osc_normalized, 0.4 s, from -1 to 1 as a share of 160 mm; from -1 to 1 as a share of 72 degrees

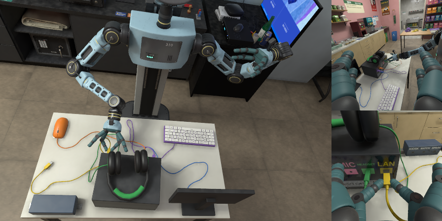R 560 -209 115, 93 -8 -35, -8 -100 1, 112, tips 19 -80 124, 19 83 122, -19 12 130, -19 -12 130. L 295 344 483, 40 -91 -7, -91 -39 -14, 112, tips 19 66 131, 19 -66 131, -19 -66 131, -19 66 131. Base. Camera 982 -114 1084, -56 15 -82, 2 99 17

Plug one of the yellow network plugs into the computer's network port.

[0.041, -0.001, 0.003, 0.000, 0.000, 0.000, -1.00, 0.000, 0.000, 0.000, 0.000, 0.000, 0.000, 0.000, 0.000, 0.000, 0.000, 0.000, 0.000, -0.002, 0.000, 0.000, 0.000, 0.000, 0.000, -1.00, 0.000, 0.000, 0.000, 0.000, 0.000, 0.000, 0.000, 0.000, 0.000, 0.000, 0.000, 0.000, 0.000, 0.000, 0.000]
